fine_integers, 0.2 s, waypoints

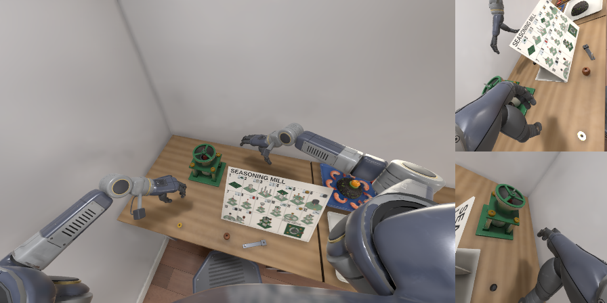R 524 -218 223, -1 -1 -100, 81 59 -1, 96, tips 15 -36 106, 21 129 107, 4 131 108, -13 131 105, -31 125 83. L 380 160 201, -2 -3 -100, -38 93 -2, 35, tips 15 -22 124, 24 -72 125, 6 -72 125, -10 -40 66, -21 -39 60. Base. Camera 107 -12 816, 61 -10 -79, -17 -99 0
52433,-21798,22303,-14237,-27911,156,9600,1478,-3637,10624,2146,12935,10725,376,13076,10768,-1276,13111,10473,-3081,12531,8282,37961,16048,20124,5994,-30565,329,3482,1487,-2195,12448,2379,-7191,12549,645,-7162,12537,-987,-4000,6627,-2108,-3865,5994,0,0,0

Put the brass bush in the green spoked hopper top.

52476,-21802,22279,-14237,-27914,173,9600,1457,-3655,10655,2133,12895,10788,381,13079,10761,-1270,13122,10464,-3075,12535,8275,36022,17024,15673,2366,-31137,198,3488,1503,-2144,12448,2377,-7197,12547,642,-7168,12534,-993,-3996,6614,-2077,-3860,6001,8,3,-1
